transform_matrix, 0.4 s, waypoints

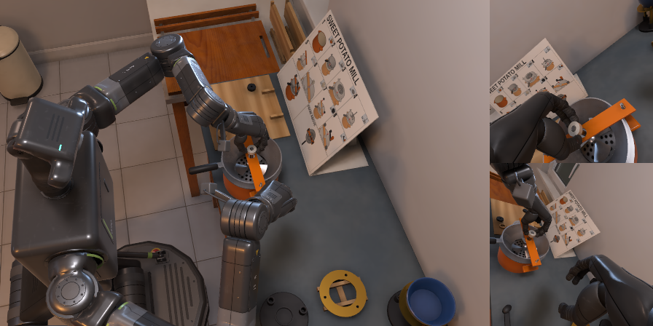R 455 -102 262, 7 5 -100, 73 68 8, 41, tips 15 19 124, 24 75 125, 7 75 125, -10 40 66, -22 39 59. L 464 127 171, 4 -1 -100, -100 -5 -4, 19, tips 15 -28 124, 24 -63 125, 6 -61 125, -10 -42 56, -22 -42 51. Base. Camera 306 -509 1182, 11 50 -86, 98 -20 1
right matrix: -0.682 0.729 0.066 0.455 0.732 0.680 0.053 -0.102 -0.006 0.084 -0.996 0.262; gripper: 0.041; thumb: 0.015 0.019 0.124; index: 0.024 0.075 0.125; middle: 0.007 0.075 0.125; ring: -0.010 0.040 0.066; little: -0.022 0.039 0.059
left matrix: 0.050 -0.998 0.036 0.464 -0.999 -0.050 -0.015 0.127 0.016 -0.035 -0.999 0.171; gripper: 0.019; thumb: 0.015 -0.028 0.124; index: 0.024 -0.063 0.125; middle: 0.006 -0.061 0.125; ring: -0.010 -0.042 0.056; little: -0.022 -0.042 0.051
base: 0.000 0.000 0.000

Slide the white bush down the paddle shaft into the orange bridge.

right gripper: 0.040; ring: -0.010 0.040 0.065; little: -0.021 0.039 0.059
left matrix: 0.050 -0.998 0.036 0.465 -0.999 -0.051 -0.014 0.127 0.016 -0.036 -0.999 0.151; gripper: 0.005; thumb: 0.015 -0.040 0.121; index: 0.023 -0.055 0.123; middle: 0.006 -0.056 0.123; ring: -0.011 -0.042 0.056; little: -0.021 -0.041 0.052
